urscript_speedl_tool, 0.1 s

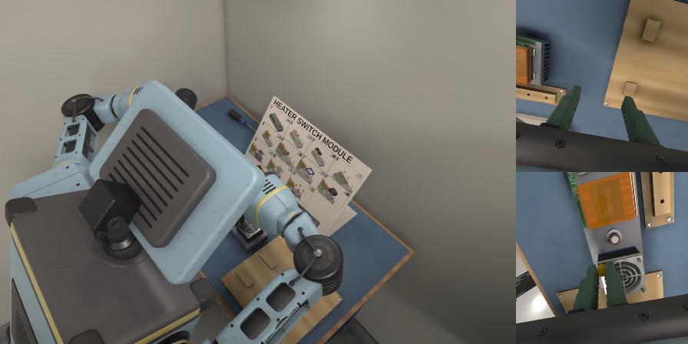R -26 882 549, 1 100 0, 78 0 62, 11. L -192 846 791, 1 100 0, -62 1 78, 55. Base. Camera 973, 3 76 64, 100 -4 0

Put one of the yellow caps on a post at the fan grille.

speedl(in_tool([0.000, 0.003, 0.024, 0.00, 0.00, 0.00]), a=5) # right
rq_move(255) # right
speedl(in_tool([0.000, 0.000, 0.000, 0.00, 0.00, 0.00]), a=5) # left
rq_move(127) # left
set_base([0.000, 0.000, 0.00])
